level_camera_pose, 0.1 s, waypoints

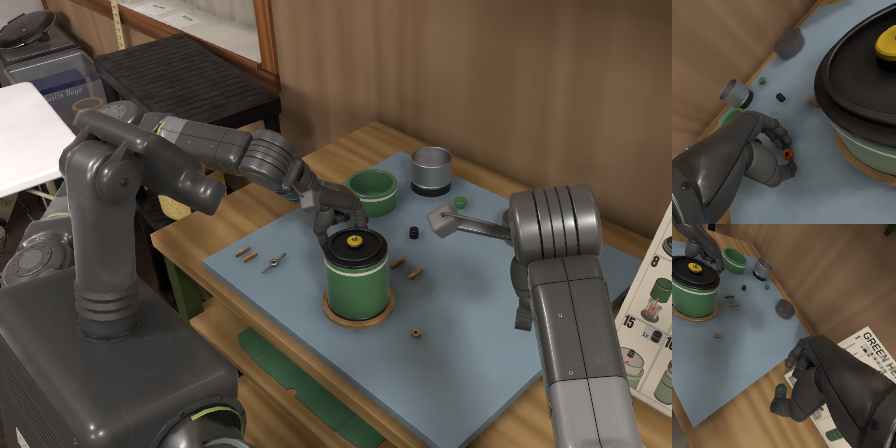R 188 560 586, -1 100 0, 33 1 94, 16, tips 17 25 106, 17 69 108, 6 44 74, -10 40 66, -21 39 59. L -34 713 920, 0 100 0, -89 0 -46, 28, tips 15 -25 125, 24 -68 125, 6 -68 125, -10 -40 66, -22 -39 60. Base. Camera 745, -4 59 81, 100 6 0
R547640397499600500533501594016t500500500i500500500m500500500r500500500l500500500 L491678480500600500411500454028t500500500i500500500m500500500r500500500l500500500 B500500500

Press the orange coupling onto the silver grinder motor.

R547640396499600500533501594017t500500501 L491678480500600500412500452016t500493500i500505500m500505500r500500499
